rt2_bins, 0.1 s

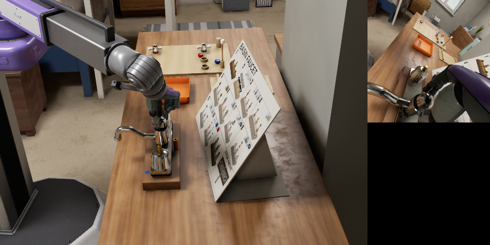R 617 -368 131, 0 0 -100, 20 98 0, 29, tips 15 25 122, 24 68 123, 7 70 122, -8 31 78, -18 32 70. Camera 832 -1480 824, -11 84 -53, 99 11 -4

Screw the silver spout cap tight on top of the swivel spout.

0 128 128 128 128 128 96 226 128 131 126 128 126 127 128 127 127 128 128 127 129 127 126
